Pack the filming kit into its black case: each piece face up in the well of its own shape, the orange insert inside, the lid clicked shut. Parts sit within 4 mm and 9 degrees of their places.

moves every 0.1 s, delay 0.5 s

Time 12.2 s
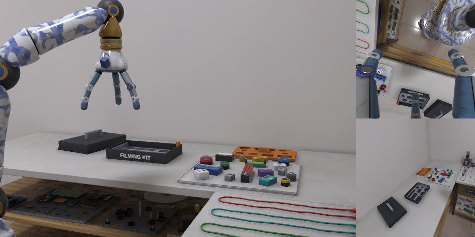C509 R456531515501600501414500552142t500418647i571541647m429541647e391508487

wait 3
Re498495498
hold
Re496491496
Re495489495
R500500500e494486494
Re495486494
Re495485494
Re494483494
Re494482494
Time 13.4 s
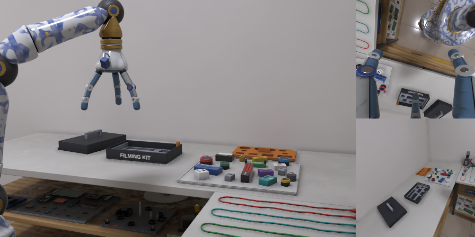C509 R456531515500600501414500552142t500418647i571541647m429541647e389504485

Re494481494
R500500500e495480494
Re495479494
Re495479494
Re496479495
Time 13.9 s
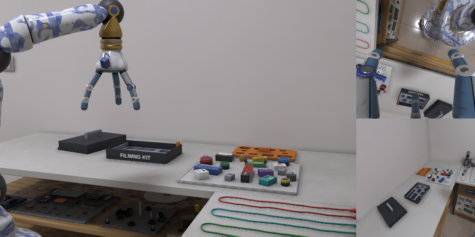C509 R456531515500600501414500552142t500418647i571541647m429541647e387495482

Re496479496
Re497479496
Re497479496
R499500500e497479497
Re498479498
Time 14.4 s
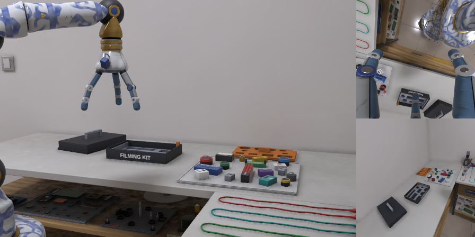C509 R456531515500600501414500552142t500418647i571541647m429541647e384484480

Re499479499
Re499479499
R500499500e499479499
Re500479500
Re500479500
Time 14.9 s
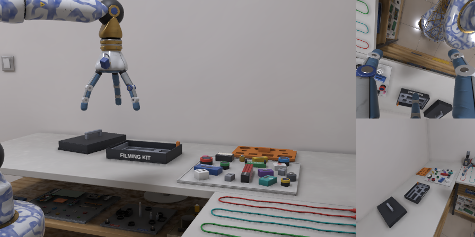C509 R456531515500600501415500552142t500418647i571541647m429541647e383473478

Re501479501
Re501479501
Re501479502
Re501481502
Re501484502
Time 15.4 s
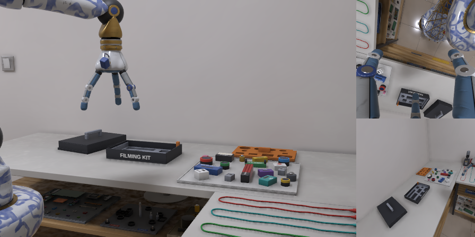C509 R456531515500600501415500552142t500418647i571541647m429541647e384461478

R500499500e501487502
Re501489501
Re501491501
R500499500e501492501
Re500494501
